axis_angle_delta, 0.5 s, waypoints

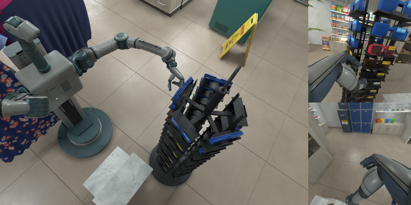R 271 -488 1115, 59 19 -79, -1 -97 -25, 93, tips 15 -10 122, 21 103 119, 4 105 123, -13 105 119, -28 101 98. L 620 438 952, 28 -73 -63, -96 -26 -13, 42, tips 15 -27 122, 21 -84 123, 4 -83 123, -8 -25 77, -19 -28 73. Camera 878 -146 1857, -28 42 -87, 76 65 7

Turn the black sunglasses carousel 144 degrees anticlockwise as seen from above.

right position: 0.0 0.0 0.0
left position: -2.0 -1.2 -6.6; rotation: 0.75 0.35 0.56 11.4; gripper: 4.2; thumb: 0.0 0.0 0.0; ring: -0.1 0.0 0.1; little: 0.3 0.0 -0.1
